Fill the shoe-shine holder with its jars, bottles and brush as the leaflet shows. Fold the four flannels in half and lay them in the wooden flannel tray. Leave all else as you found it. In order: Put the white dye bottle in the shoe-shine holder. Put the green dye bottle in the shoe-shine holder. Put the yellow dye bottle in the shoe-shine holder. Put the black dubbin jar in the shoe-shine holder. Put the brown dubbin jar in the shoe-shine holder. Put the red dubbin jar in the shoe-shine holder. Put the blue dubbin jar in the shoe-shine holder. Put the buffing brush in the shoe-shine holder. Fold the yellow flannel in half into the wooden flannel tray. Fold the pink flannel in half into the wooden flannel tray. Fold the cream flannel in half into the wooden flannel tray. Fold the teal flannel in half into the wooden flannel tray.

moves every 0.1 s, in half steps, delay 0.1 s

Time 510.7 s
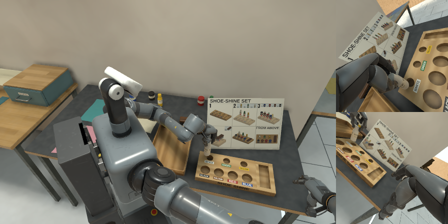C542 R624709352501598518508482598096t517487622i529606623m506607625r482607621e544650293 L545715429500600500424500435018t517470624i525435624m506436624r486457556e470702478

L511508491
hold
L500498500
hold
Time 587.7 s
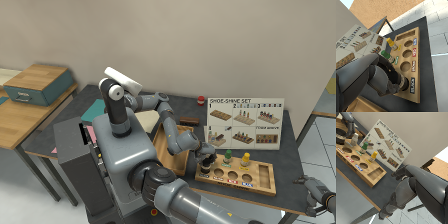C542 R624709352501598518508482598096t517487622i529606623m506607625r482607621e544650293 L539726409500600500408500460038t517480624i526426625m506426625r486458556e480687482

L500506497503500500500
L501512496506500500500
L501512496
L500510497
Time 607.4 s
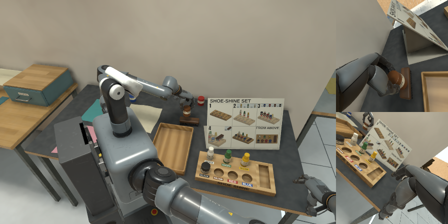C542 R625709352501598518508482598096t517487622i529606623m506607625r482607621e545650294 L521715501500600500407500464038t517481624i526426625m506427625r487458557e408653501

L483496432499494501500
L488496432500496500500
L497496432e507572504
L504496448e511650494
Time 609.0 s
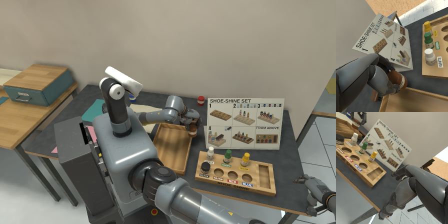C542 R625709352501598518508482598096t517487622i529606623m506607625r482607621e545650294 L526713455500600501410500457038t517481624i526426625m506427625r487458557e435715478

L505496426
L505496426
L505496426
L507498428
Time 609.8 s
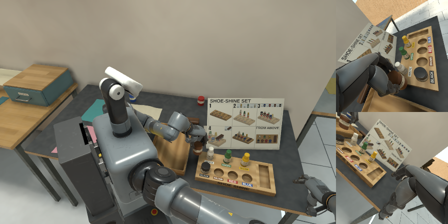C542 R625709352501598518508482598096t517487622i529606623m506607625r482607621e545650294 L530712423500600500410500457038t517481624i526426625m506427625r487458557e458716470

L538500436e581448501
L545500440e568470474
L552500448e555482462
L561502462
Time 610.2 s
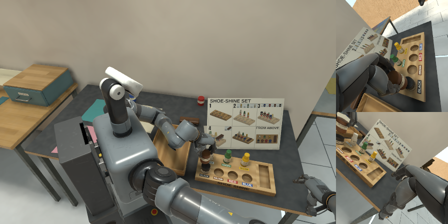C542 R625709352501598518508482598096t517487622i529606623m506607625r482607621e545650294 L539713410500600500410500457038t517481624i526426625m506427625r487458557e474705471

L568508474
L566520481
L555530487
L533540493
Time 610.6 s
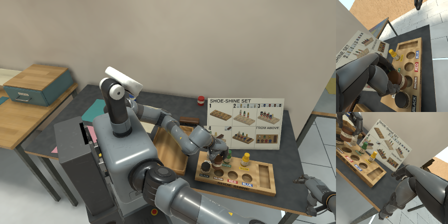C542 R625709352501598518508482598096t517487622i529606623m506607625r482607621e545650294 L553716404500600500410499457038t517481624i526426625m506427625r487458557e483702464

L514544500
L503542503
L500532503
L500518503500500500500
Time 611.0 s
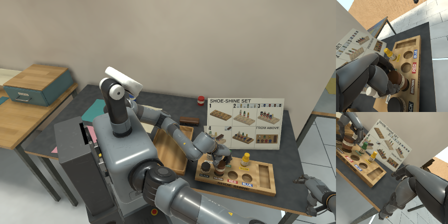C542 R625709352501598518508482598096t517487622i529606623m506607625r482607621e545650294 L556725404500600500409500458038t517481624i526426625m506427625r487458557e482704463

hold
hold
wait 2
L499504501503500500500
L499510501504500499500
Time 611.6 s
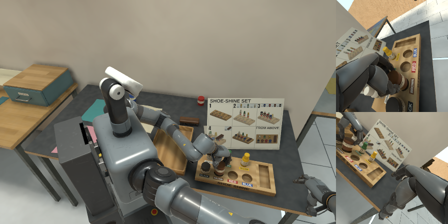C542 R625709352501598518508482598096t517487622i529606623m506607625r482607621e545650294 L556726404500600500410500457038t517481624i526426625m506427625r487458557e481704464

L500512500504500499500
L499512499
L499512499
L500512500e499498504
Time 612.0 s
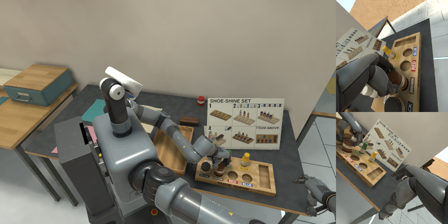C542 R625709352501598518508482598096t517487622i529606623m506607625r482607621e545650294 L556729404500600502409501457038t517481624i526426625m506427625r487458557e481705464

L500514500
L500514500
L499514501
L499512501t500484497i500508499m500509497r500499499
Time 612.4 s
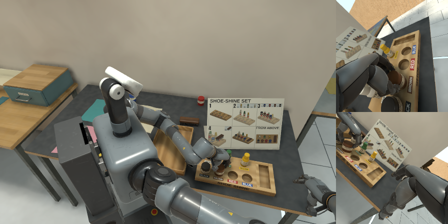C542 R625709352501598518508482598096t517487622i529606623m506607625r482607621e545650294 L556732404500600502410501457038t517481624i526426625m506427625r487458557e480705464

L500510500
L500508500
L499506499
hold
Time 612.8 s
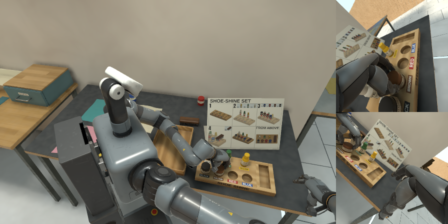C542 R625709352501598518508482598096t517487622i529606623m506607625r482607621e545650294 L556734404500600502410501457038t516481624i526426625m506427625r486457556e480705464

hold
L500504500
L500506500t502488498i500506499m500507498
L500506500t501496500i500502500m500502500
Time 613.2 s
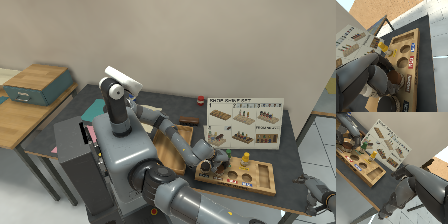C542 R625709352501598518508482598096t517487622i529606623m506607625r482607621e545650294 L556735404501600502409502457038t516481623i526426625m506427624r486457556e479706464

Lt500501500i500499500m500499500
Lt500501500i500498500
Lt500501500i500498500m500498500
Lt500502500i500497500m500498500
Lt500505500i500495500m500494500r500501502
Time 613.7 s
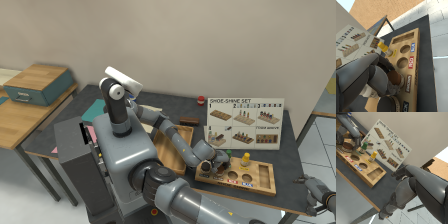C542 R625709352501598518508482598096t517487622i529606623m506607625r482607621e545650294 L556735404501600502409501458042t516483624i526424625m506425625r486457556e479706464

Lt501506500m500493500r500501505
Lt501503500m500495500r500501506
Lr500501505
Lr500501505
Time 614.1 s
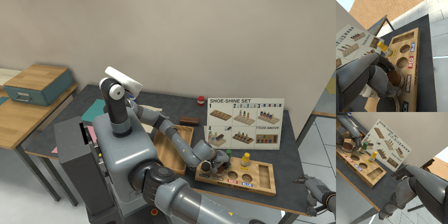C542 R625709352501598518508482598096t517487622i529606623m506607625r482607621e545650294 L556736404500600502409501458053t516488624i527420625m506419625r487458560e479706464

Lr500501504
Lr500501504
hold
hold
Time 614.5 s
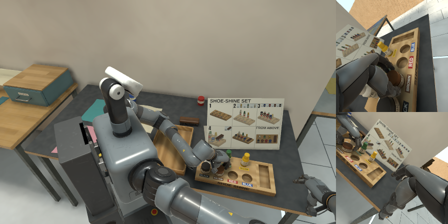C542 R625709352501598518508482598096t517487622i529606623m506607625r482607621e545650294 L556736404500600502409501457053t516488624i527420625m506419625r487460566e479706464

L499480499
L497456497i500499500
L494434497
L492420500499500501500t500501500m500499500e520480500
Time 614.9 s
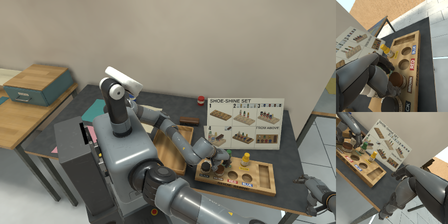C542 R625709352501598518508482598096t517487622i529606623m506607625r482607621e545650294 L556729404500600502410501457053t516488624i527419625m506419625r487460567e480705464

L483424503497500500500i500499500e516482504
L472438509497500500500i500498500
L462458524499502501500
L455472540t500501500m500499500
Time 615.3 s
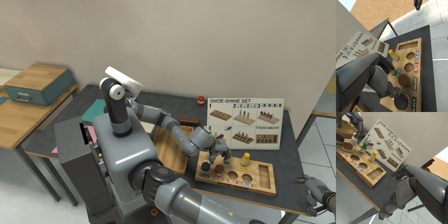C542 R625709352501598518508482598096t517487622i529606623m506607625r482607621e545650294 L551715405501600500409501458055t516489624i527418625m506418625r487460567e483702464

L448482558500502500500
L445488572500504500500t501502500i500499500m500498500
L448492578m500499500e431502561
L451494578501502501500i500499500m500499500e428498558
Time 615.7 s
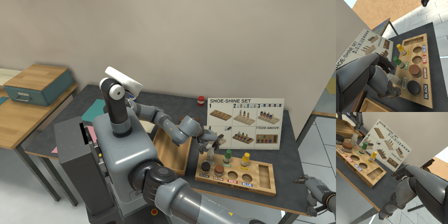C542 R625709352501598518508482598096t517487622i529606623m506607625r482607621e545650294 L540711418501600500408501460057t517490624i527417625m506416625r487460567e473704474

L458498574501504501500t500501500m500499500e427496551
L465500572i500499500e422494547
L471502572500504500500m500499500e418512523
L475502574500506500500t500501500i500499500m500499500e415558472
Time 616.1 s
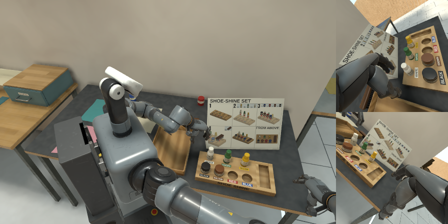C542 R625709352501598518508482598096t517487622i529606623m506607625r482607621e545650294 L531710434500600500408500462059t517491624i527416625m506416625r487460567e456703485

L476504578i500499500e422584431
L479504581500504500500t500502500i500499500m500499500e435572427
L482506581t500501500i500499500m500499500e443542452
L483506582503504500500t500501500i500499500m500499500e450514482
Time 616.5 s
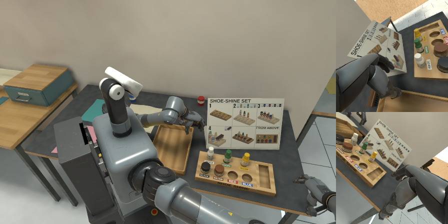C542 R625709352501598518508482598096t517487622i529606623m506607625r482607621e545650294 L526711451500600499406500466061t517492624i527415625m506415625r487460567e439717475

L483504582504506501500t500501500i500499500m500499500
L485504581504506501500i500499500m500499500
L486502579503506500500t500501500i500499500
L486502579503506500500t500501500i500499500m500499500
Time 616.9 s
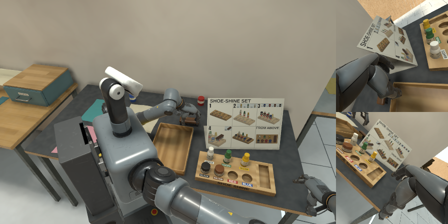C542 R625709352501598518508482598096t517487622i529606623m506607625r482607621e545650294 L523712469499600501405500470063t517493624i527414625m506414625r487460567e429718474

L488502581504506501500t500501500i500499500
L492504582504506501500t500501500i500499500m500499500
L499504581504506501500t500501500m500499500
L503504579506506500500t500501500i500499500m500499500
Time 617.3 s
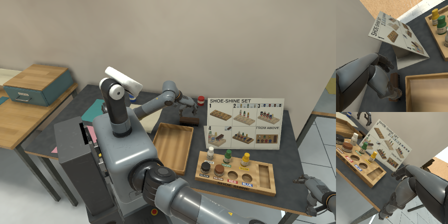C542 R625709352501598518508482598096t517487622i529606623m506607625r482607621e545650294 L520713487499600503403500475064t517493624i527413625m506413625r487460567e424716476

L512502576506506500500t500501500
L520502576506508500500
L526502576506508500500
L529502576506508500500t500501500i500499500m500499500
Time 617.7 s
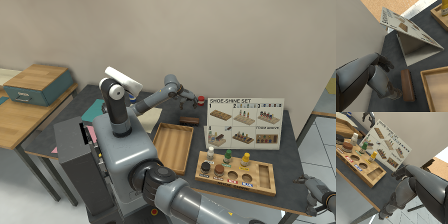C542 R625709352501598518508482598096t517487622i529606623m506607625r482607621e545650294 L523713504499600507402500480066t517494624i527412625m506412625r487460567e425712481

L530502575506510500500
L531502576506510500500
L534504576504508499500
L537504576506508500500
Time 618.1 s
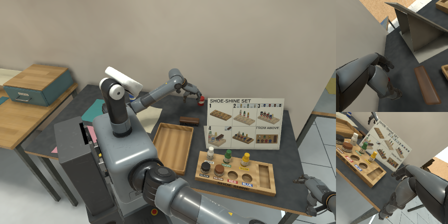C542 R625709352501598518508482598096t517487622i529606623m506607625r482607621e545650294 L530714521499599510401500487067t517495624i527412625m506411624r487460567e431707487

L538504572506510500500
L538504569506510500500
L538506569506510500500
L540508565506508500500
